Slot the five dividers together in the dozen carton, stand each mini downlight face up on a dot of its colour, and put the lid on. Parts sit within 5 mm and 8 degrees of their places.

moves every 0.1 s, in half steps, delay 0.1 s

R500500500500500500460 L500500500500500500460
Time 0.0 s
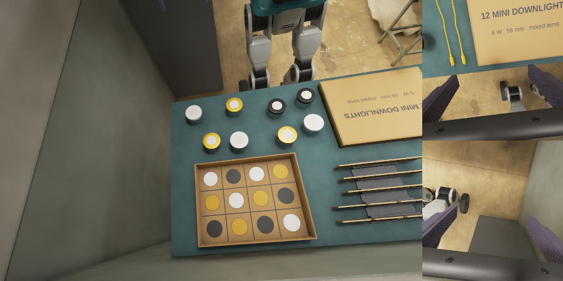C566 R460599410500600500401500490128e432550477 L636609360500600500401500490128e677539423

R512498494498500500460 L500498502498500500460
R530498485494500500460 L500494506496500500460
R554496473488502498500 L500490512492498500460
R579492459482502498460 L500486516490498498460
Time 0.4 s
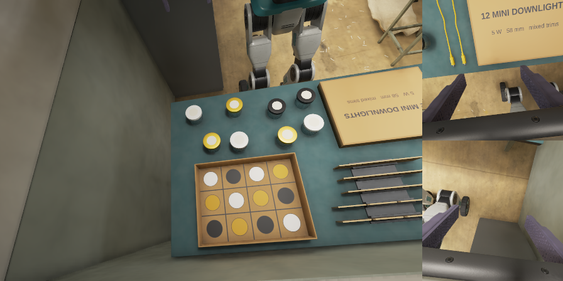C566 R465599407500600497400500490112e431551475 L636608361500600498401500490090e678539424

R589492454482502498460 L498484518490498498460
R583494455482502496460 L498484516488498498460
R577494457482504496460 L498484516488498498470
R587490454482504496475e531580347 L500480524486496498500
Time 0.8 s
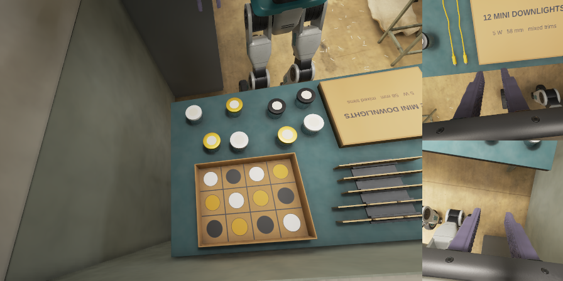C566 R483597398501599483400500492035e429561455 L636605365502599489401500488022e682538430

R605488446478502498500e553540345 L501474530482496498500
R615486440474502500500e566502359 L501470534480496498500
R617486440474504498500e570478381 L499470534478496498500
R617488440476504496500 L499472532480496496500
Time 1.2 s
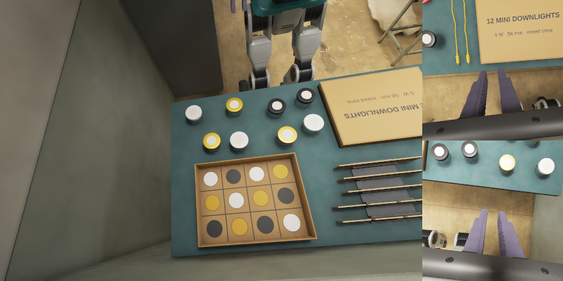C566 R506595386501594466400499495020e440571422 L636599371504597474401500485020e687536438

R617488442476502496500e573438421 L500474528484496496500
R611490444476502496500e561416447 L500478522486498498500
R599488448476502496500e563422459 L500482520488498498500
R579490459482502496500e557442469 L500486516492498498500
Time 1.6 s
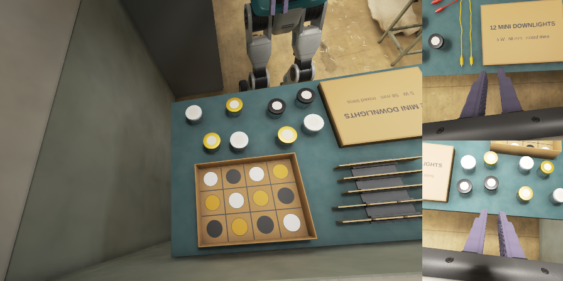C566 R530592374500586450400499498020e457559403 L636593377507592462402500482020e691536446

R555494469488500498500e540454483 L498490510494498498500
R532498483494500498500e520472494 L498494506
hold
R502500498
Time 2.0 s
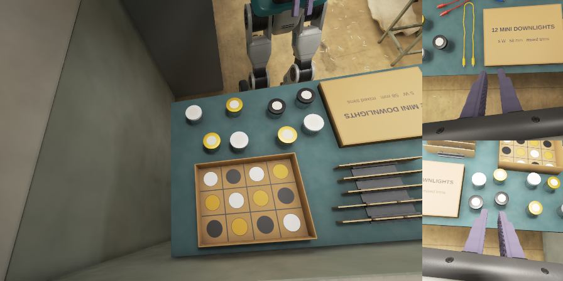C566 R541591368500582443400499499020e467548398 L636591379508591458402500481020e692536449

hold
hold
R508506496504500500500
R518516488512500500500
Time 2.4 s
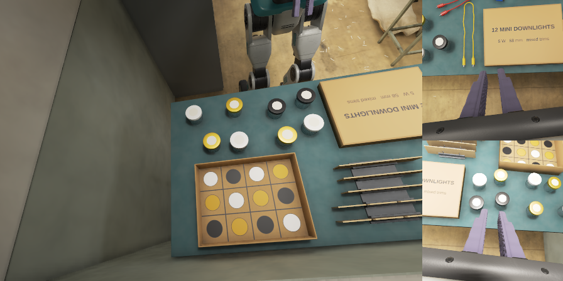C566 R541591368500582443400500499020e467548398 L636591379508591459402500481020e692536449

R536530473522500500500
R551542461532500499500
R563552453540498499500
R571558447546498499500
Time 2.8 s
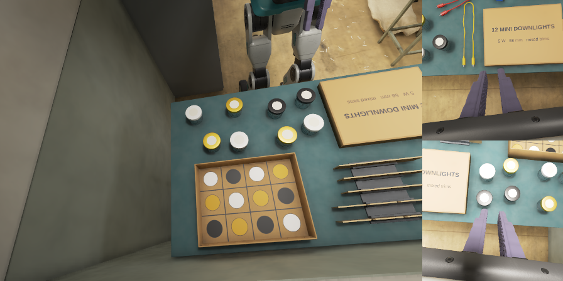C566 R550598361500592460400500499020e474551394 L636591379508591459402500481020e692536449

R573556449544500499500
R565550453540500501500
R551538463532500499500
R536526475520500498500
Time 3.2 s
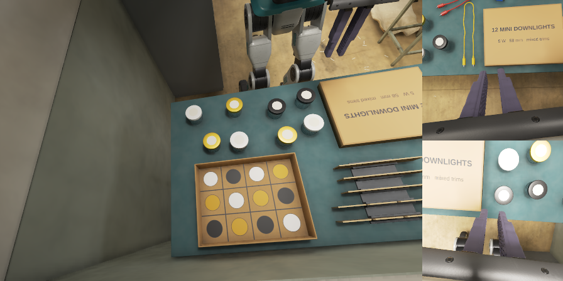C566 R564610351499600493400499499020e495556386 L636592379508591459402501481020e692536449

R520516486510500500500
hold
R502500498
hold
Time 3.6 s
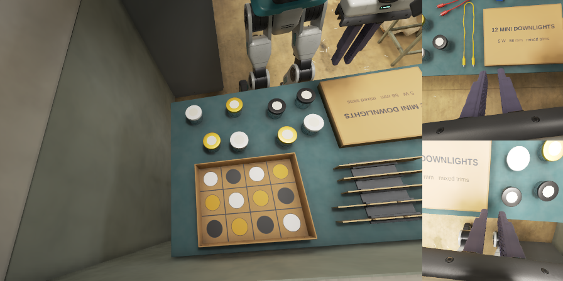C566 R568612348499600500400499499020e505558385 L636592379508591459402500481020e692536449

hold
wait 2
B502500495
B504500488
B507500479
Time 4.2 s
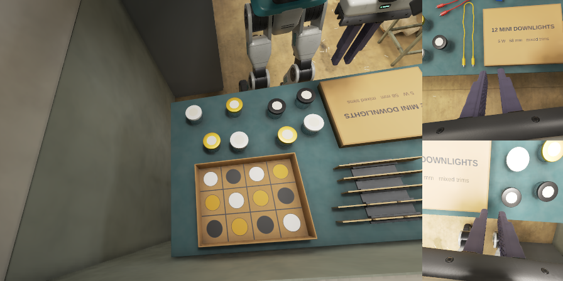C566 R568612348500600500400500500020e504558385 L635591379508591459402500482020e692536448

R498500500 B510500471
R498500500 B513499464
B516499457
L498500498 B518499450
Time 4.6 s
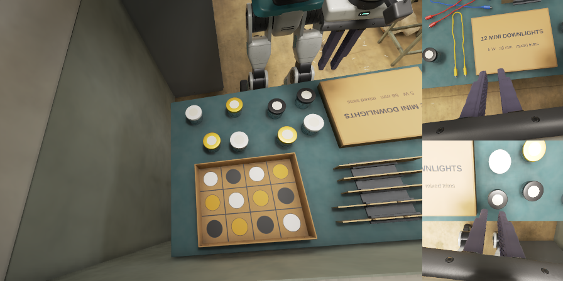C566 R557612344500600500400500508020e496558387 L627591369504591458401500490020e689536433

B520499443
R498500500 L498500500 B522499437
B524499432
B526499429
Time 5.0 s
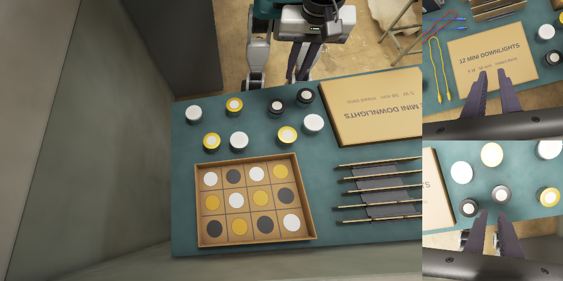C566 R533612339500600500403500525020e481558391 L607591351497591458400500507020e679536404

B527498425
B527498422
L498500500 B528498420
R498500502 B529498419
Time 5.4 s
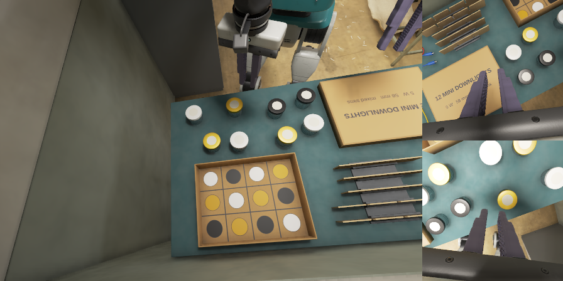C566 R502612338500600500411500546020e463558401 L576592333488591460404500529020e658536368

B529497418
B529497418
B528498420
L500498502500502502500 B527498423
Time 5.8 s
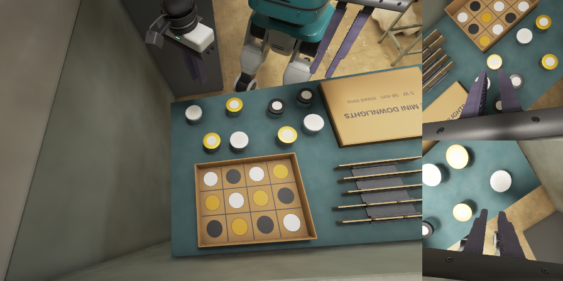C566 R467612346500600500426500567020e445558416 L538592322478591464415500552020e627536336

R502500500 B526498426
L500500500 B525499429
R500500500 L500500500 B524499433
B522499438
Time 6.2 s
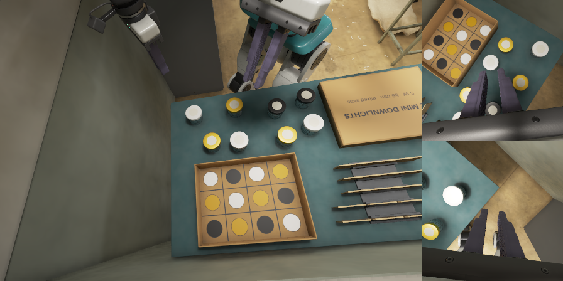C566 R439612360500600500443500582020e434558434 L502591321470591470430500571020e593536314

B520499444
B517499451
R502500500500500500500 B515499458
R502500498 L502500500 B513499465
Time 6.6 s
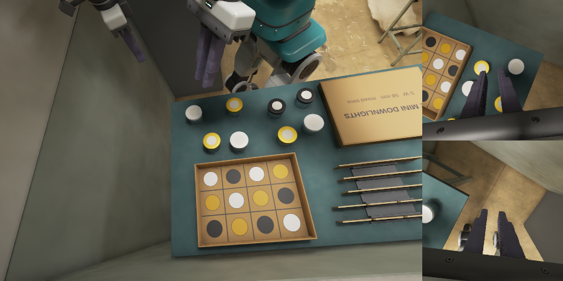C566 R420612375500600500458500591020e427558448 L476591325465591476443500582020e563536302

B510500472
L502500498500498500500 B507500480
B504500489
R502498498
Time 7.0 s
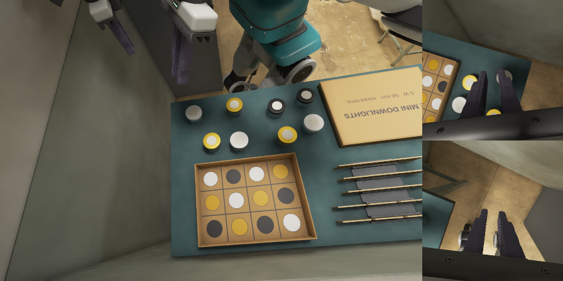C566 R411612383500600500466500594020e425558456 L462592329464591479450500587020e547536299

B501500506
B504500517
B507500527
L500502498 B510501537
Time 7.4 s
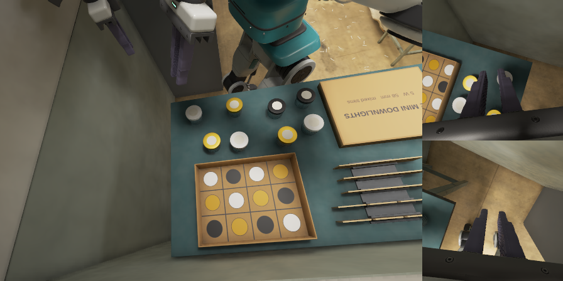C566 R411612381500600500465500594020e424558453 L464591328464591478448500586020e549536299

R500502498 L502500498 B512501546
R502500498500498500500 B513501554
B515501561
R500500500 L502500500 B517501567
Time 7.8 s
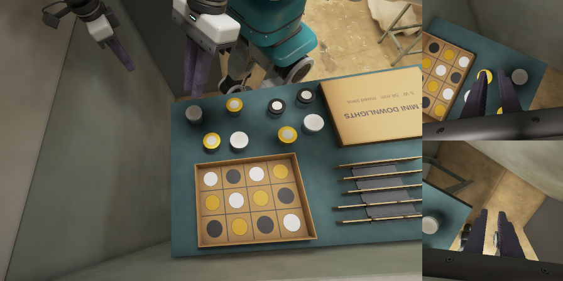C566 R415612362500600500452500588020e418558436 L474591316467591474437500578020e562536299

R500500498 B518501572
B519501575
B519501578
B520501579
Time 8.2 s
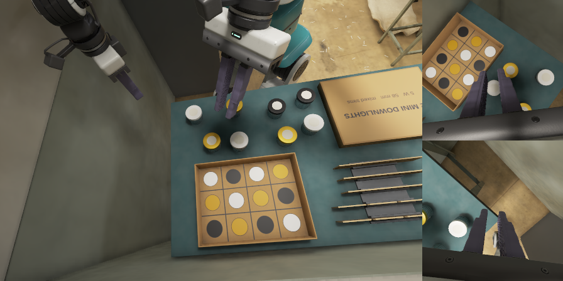C566 R426612333500600500434500575020e413558406 L493591302473591467422500563020e583536304

B520502579
B519502577
B518501574
B517501569
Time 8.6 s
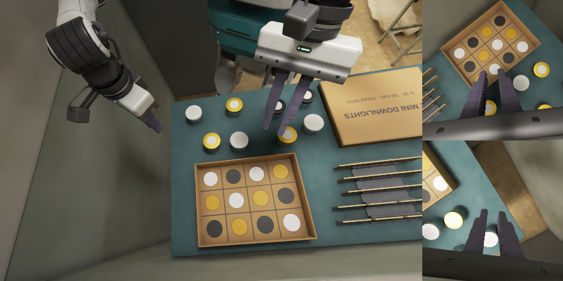C566 R445612305500600500418500557020e415558373 L518592291482591462409500542020e605536314

B516501564
B514501557
L500500500 B512500549
B510500541
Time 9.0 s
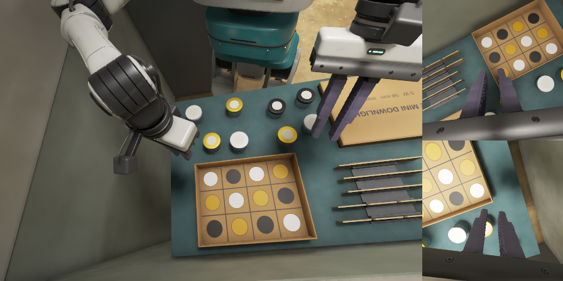C566 R465612286500600500408500540020e422558346 L539592286490591459403500523020e620536327

L498500500 B508500532
R498500500 B506500522
L498500500 B503500511
R496500502
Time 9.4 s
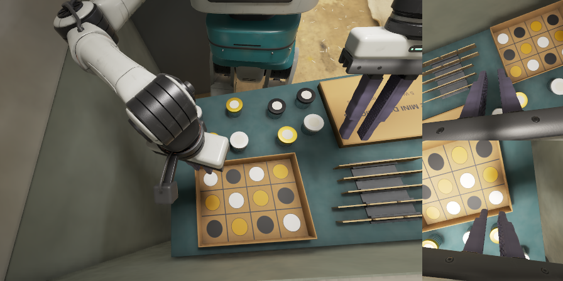C566 R477612278500600500405500530020e428558333 L551592286494591458401500513020e627536334

R498500502
hold
hold
R514514504500494500540 L510508494502490500500
